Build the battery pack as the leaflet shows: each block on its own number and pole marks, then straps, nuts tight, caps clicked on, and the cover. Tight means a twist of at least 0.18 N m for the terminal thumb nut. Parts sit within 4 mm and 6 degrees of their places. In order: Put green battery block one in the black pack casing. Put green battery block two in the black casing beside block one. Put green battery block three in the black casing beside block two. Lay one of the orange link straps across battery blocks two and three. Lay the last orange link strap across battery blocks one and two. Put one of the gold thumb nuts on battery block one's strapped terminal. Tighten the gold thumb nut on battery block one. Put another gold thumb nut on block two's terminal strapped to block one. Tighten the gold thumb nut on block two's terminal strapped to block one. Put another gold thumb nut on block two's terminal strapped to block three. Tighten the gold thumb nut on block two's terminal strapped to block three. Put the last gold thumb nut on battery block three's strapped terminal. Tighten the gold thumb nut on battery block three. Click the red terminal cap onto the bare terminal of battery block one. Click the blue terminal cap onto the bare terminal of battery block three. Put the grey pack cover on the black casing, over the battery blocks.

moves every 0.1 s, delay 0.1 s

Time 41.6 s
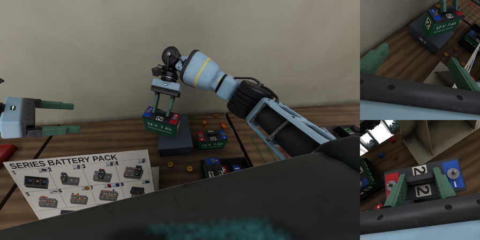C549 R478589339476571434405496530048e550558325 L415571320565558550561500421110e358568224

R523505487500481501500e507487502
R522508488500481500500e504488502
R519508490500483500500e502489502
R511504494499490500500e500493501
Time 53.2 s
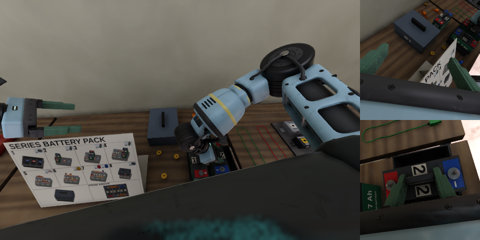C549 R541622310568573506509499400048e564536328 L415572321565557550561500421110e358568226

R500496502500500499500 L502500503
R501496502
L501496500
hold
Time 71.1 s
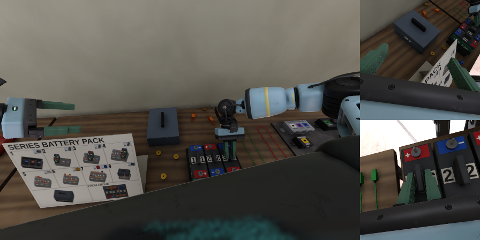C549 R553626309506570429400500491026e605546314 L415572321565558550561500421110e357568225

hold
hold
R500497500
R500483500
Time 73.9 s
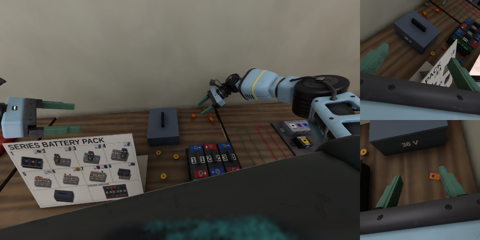C549 R528622380430571489485500599067e592551321 L415572321565557550561500421110e358568225

R493524526501519500500
R493531521501519500500
R493536517500518500500
R492535510500511500500
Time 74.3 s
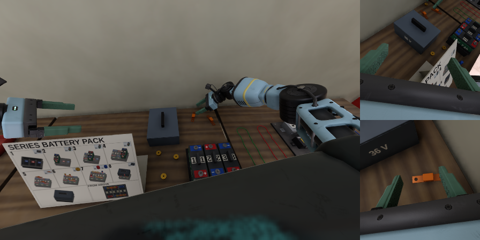C549 R524633391430571509513500599067e587559321 L415572321565558550561500421110e358568225

R492530505
R495518502
hold
R500499500
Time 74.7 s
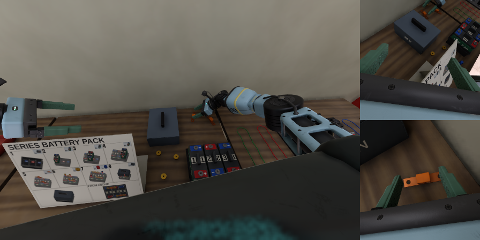C549 R522645394431571516523500597067e580568321 L415572321565558550561500421110e358568225

hold
R500501500500500500484
R499505502
R497509503500500500480
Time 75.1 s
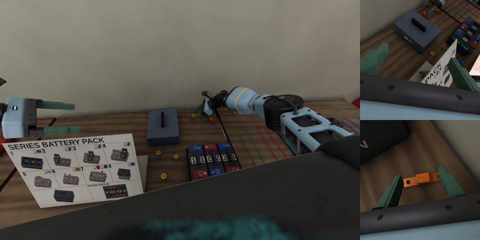C549 R521645394431571516523500597057e580568321 L415572321565558550561500421110e358568225

R498511502
R499509500
R501508500
R500506500500500500460
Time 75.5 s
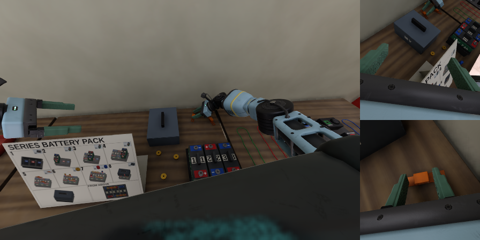C549 R521650395431571516523500597045e575572321 L415572321565558550561500421110e358568225

R500503500500500500460
R500502500500500500469
R500501500
R500499500
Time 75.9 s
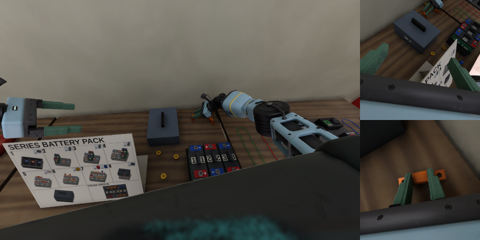C549 R521651395431571516523500597027e574573321 L415572321565557550561500421110e358568225

R500492500
R500481500
R500469500
R500465499e520469504
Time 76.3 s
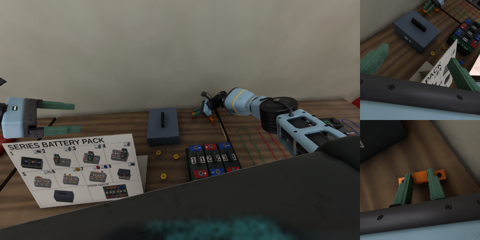C549 R521645395431571516523500597027e577570321 L415572321565557550561500421110e358568225

R500477499
R500492500
hold
hold
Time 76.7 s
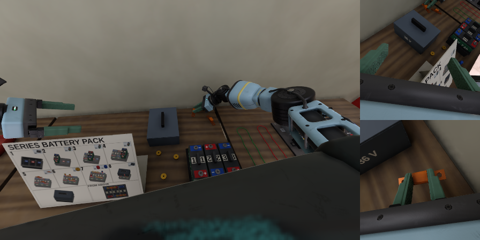C549 R521637395431571516523500597027e583561322 L415572321565558550561500421110e358568225

hold
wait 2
R500501501
hold
hold
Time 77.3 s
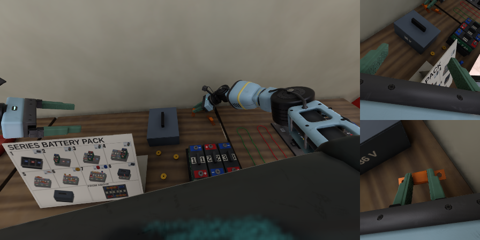C549 R521637395431571516523500597027e582562322 L415572321565558550561500421110e358568225

hold
R502490487500493500500
R505481475500485500500
R506478470500482500500
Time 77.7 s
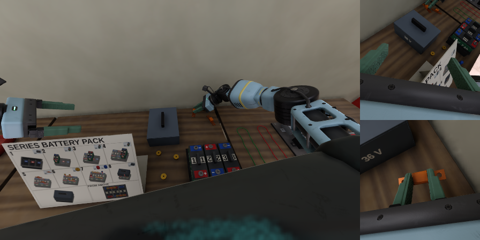C549 R521635391430571511516500599027e584560322 L415572321565558550561500421110e358568224

R505480469500481500500
R506480469500481500500
R506481468500482500500
R507482468500482500500e512484496
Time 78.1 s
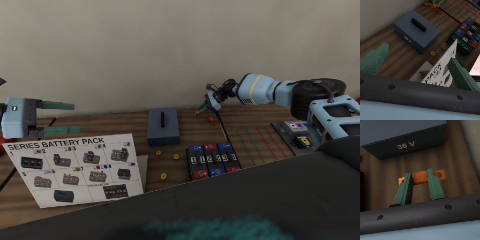C549 R524626378430571492488499599027e592554320 L415572321565557550561500421110e358568225

R507483468500482500500
R507484467500481499500
R508486466499481499500
R507486466499482500500
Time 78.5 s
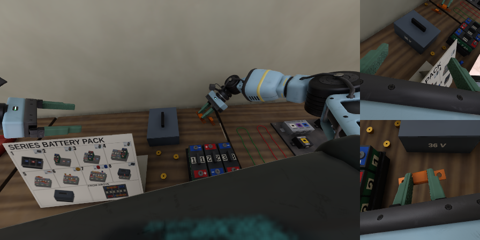C549 R526620366434571476465499594027e598548318 L415572321565558550561500421110e358568225

R508487466500482500500
R508488466500482500500
R508489466500482500500e508491496
R509492465499482500500e506490497
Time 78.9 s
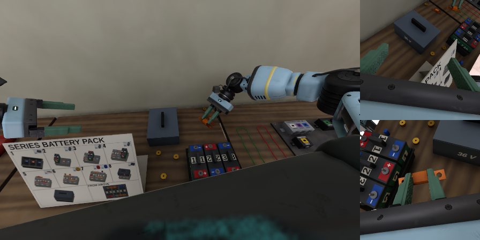C549 R530614351443571459441499581027e602544316 L415572321565557550561500421110e357568225

R510494465499482499500
R509494465500482500500
R509496465500482500500
R510498465500482500500
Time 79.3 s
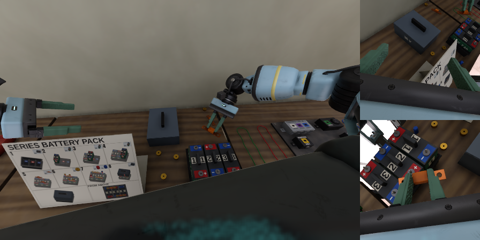C549 R534610333458571443419499559027e606540313 L415572321565557550561500421110e358568225

R510499465500482499500e504495497
R510501465499482499500e502495498
R510503465499481500500e501497499
R510505466500482500500
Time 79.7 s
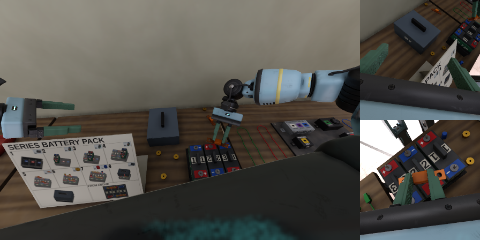C549 R538610318476571434406500535027e608539312 L415572321565557550561500421110e357568225

R510506467500482500500
R509507468500482500500
R509509468500482499500
R509509471500484499500e495500503
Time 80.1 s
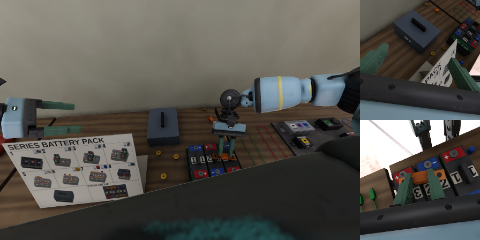C549 R543613303495571430400500507027e608539312 L415572321565558550561500421110e357568225

R508509475500486500500e496500503
R505505486500492500500
R501502495
hold
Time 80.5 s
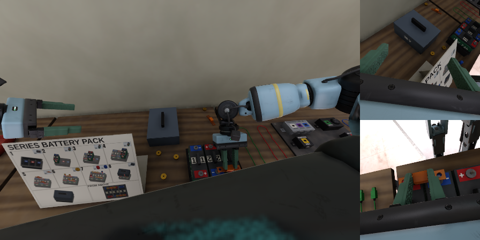C549 R546616294506571430400500491027e607539313 L415572321565558550561500421110e358568225

hold
R500505501
R500510501499501500500
R500511501
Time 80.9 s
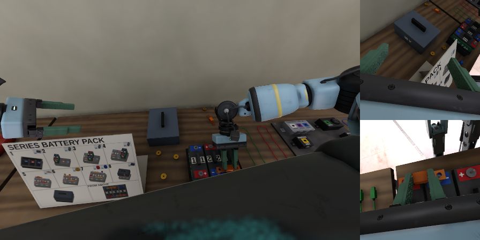C549 R545617294506571430400500491027e607540313 L415572321565558550561500421110e358568225

R500508501
R500507500
R500508500
R500508501
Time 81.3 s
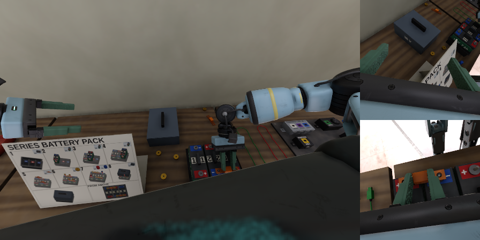C549 R545621294506570429400500492027e606542314 L415572321565558550561500421110e357568225

R500507501
R500505500
R500503500
hold
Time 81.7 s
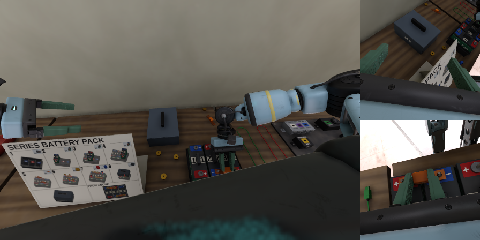C549 R545623295506570429400500492027e605544314 L415572321565558550561500421110e357568225

R500502500
hold
hold
R500502499501500499510
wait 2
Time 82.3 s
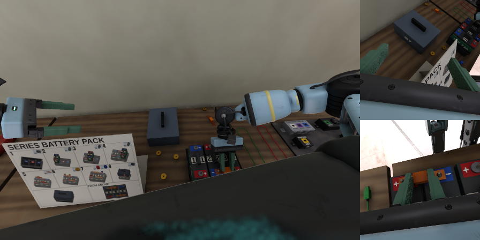C549 R545623295506570429400500492027e605544314 L415572321565558550561500421110e357568225

hold
R500491501
R500475500e506485496
R500471504500504500500e510483493
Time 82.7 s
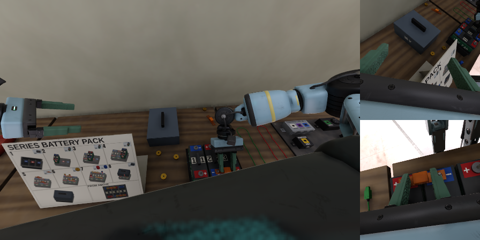C549 R545624294506570429400500492037e605544314 L415572321565558550561500421110e358568225

R500481511500512500500
R499489517500517501503
R499492520500519501500
R499493520500519500500
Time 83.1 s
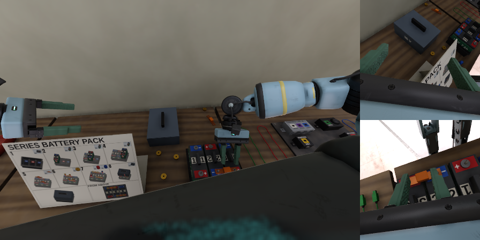C549 R545613299495571429400500507040e611539310 L415572321565557550561500421110e358568225

R499494520500519500500 L500500500
R499494520500518500504
R499495521500518500500e510497491
R499496521500518500500e508497492
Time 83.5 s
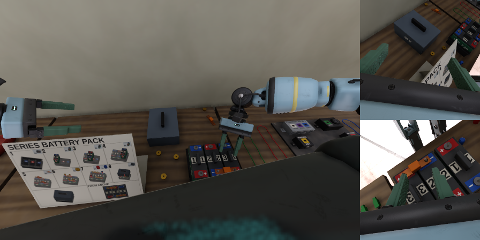C549 R545610308476571434406500535044e617539305 L415572321565557550561500421110e358568225

R500497522500519500500e509500491
R500498522500519501504e509501491
R500499522500519501500
R500499522500518500503
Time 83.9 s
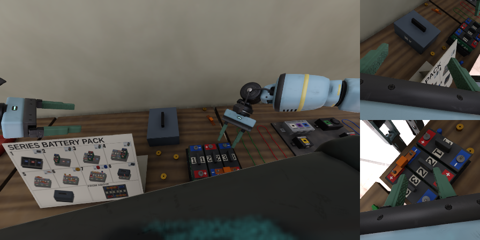C549 R544609316460571442418500557048e620539301 L415572321565557550561500421110e358568225

R500499522500518500500
R500501523500519500500
R500502523500519500500
R501503523500519500504
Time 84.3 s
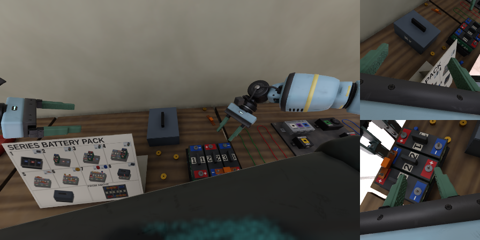C549 R545609327444571457440500580051e623540298 L415572321565557550561500421110e358568225

R501503523500518500500
R501504523501518500500
R501505523501519500500
R501505523500519501505e502499497
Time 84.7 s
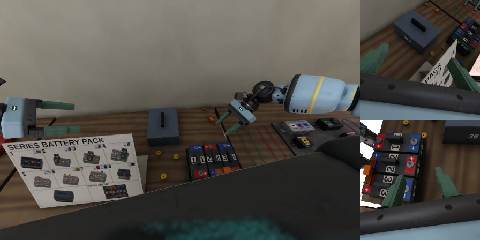C549 R545611337434571475464500593055e625541296 L415572321565558550561500421110e358568225

R501506523500518501500
R502507522500518500500
R502509521500519500500
R503508522500519500504e503506497
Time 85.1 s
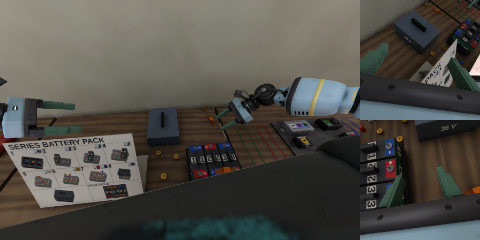C549 R545614348429571494491500600060e626542295 L415572321565558550561500421110e358568225

R503508522500518500500
R503509522500519500500
R503509522501519500500
R503510521501518500500e498502502
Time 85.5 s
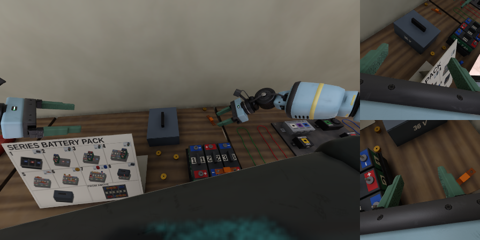C549 R547617355430571511516501599064e626543294 L415572320565558550561500421110e357568225

R503511520500518500500e497502504
R503511520500519500500e495500506
R504513520500519499500e492498510
R503509517500516500500e491493510
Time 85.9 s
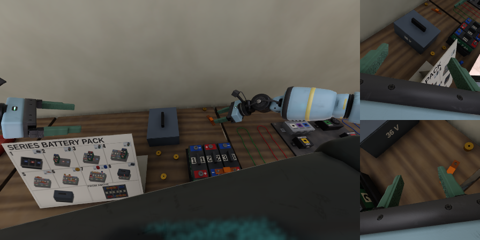C549 R548622366437571533546500589064e625544296 L415572321565558550561500421110e358568225

R502508510500511500500e491491510
R501503507500507500500e492489508
R501504505500505500500e489488511
R501503506500505500500e486482512
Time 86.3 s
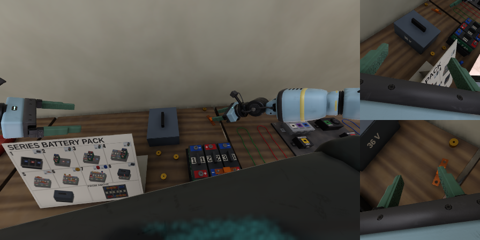C549 R549625371444571543561500579064e621541301 L415572321565558550561500421110e358568225

R500504504499504500500e491492508
R500503504499504500500e502508499
R503506505500507500500e509521493
R505505510501510500500
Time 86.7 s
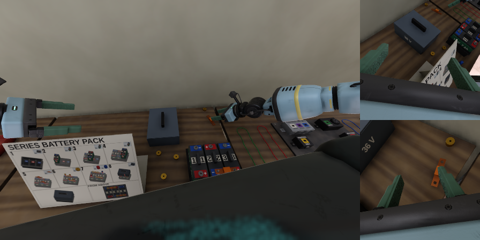C549 R549627373447571546566501575064e618538303 L415572321565558550561500421110e358568225

R506507514501513500500
R506512515500514500500
R504513516500516500500
R504516518501518500500
